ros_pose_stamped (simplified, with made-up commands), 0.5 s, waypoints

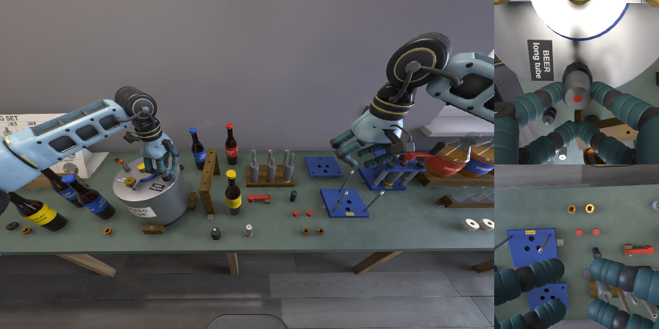R 437 -260 1071, 0 0 -100, 2 100 0, 16, tips 18 -16 109, 19 17 109, -19 16 109, -19 -16 109. L 517 253 962, 0 0 -100, 97 -24 0, 17, tips 19 17 131, 19 -16 131, -19 -5 127, -19 6 127. Base. Head 0 45. Camera 136 0 1370, 70 0 -71, 0 -100 0
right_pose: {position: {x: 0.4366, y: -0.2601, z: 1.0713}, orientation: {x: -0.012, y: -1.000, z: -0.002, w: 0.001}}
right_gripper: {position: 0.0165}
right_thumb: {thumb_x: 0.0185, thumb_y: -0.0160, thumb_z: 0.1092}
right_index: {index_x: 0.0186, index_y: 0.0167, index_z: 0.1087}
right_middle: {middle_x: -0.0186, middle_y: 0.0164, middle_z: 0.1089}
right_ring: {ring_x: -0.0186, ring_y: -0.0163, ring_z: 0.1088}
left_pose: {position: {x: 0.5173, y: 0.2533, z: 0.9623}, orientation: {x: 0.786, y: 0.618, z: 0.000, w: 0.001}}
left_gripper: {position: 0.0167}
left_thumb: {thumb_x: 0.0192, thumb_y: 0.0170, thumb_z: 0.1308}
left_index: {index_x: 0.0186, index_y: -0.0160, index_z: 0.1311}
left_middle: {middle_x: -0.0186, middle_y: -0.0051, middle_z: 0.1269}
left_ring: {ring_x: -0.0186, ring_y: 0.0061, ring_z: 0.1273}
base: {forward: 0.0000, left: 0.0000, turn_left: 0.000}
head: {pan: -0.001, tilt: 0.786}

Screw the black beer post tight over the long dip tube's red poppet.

right_pose: {position: {x: 0.4361, y: -0.2602, z: 1.0715}, orientation: {x: -0.012, y: -1.000, z: -0.002, w: 0.001}}
right_gripper: {position: 0.0169}
right_thumb: {thumb_x: 0.0185, thumb_y: -0.0159, thumb_z: 0.1095}
right_index: {index_x: 0.0186, index_y: 0.0166, index_z: 0.1089}
right_middle: {middle_x: -0.0186, middle_y: 0.0165, middle_z: 0.1088}
right_ring: {ring_x: -0.0186, ring_y: -0.0159, ring_z: 0.1081}
left_pose: {position: {x: 0.5142, y: 0.2534, z: 0.9627}, orientation: {x: 0.825, y: 0.565, z: -0.001, w: 0.000}}
left_gripper: {position: 0.0018}
left_thumb: {thumb_x: 0.0186, thumb_y: 0.0009, thumb_z: 0.1239}
left_index: {index_x: 0.0186, index_y: 0.0071, index_z: 0.1207}
left_middle: {middle_x: -0.0186, middle_y: 0.0052, middle_z: 0.1215}
left_ring: {ring_x: -0.0186, ring_y: -0.0042, ring_z: 0.1220}
base: {forward: 0.0000, left: 0.0003, turn_left: 0.000}
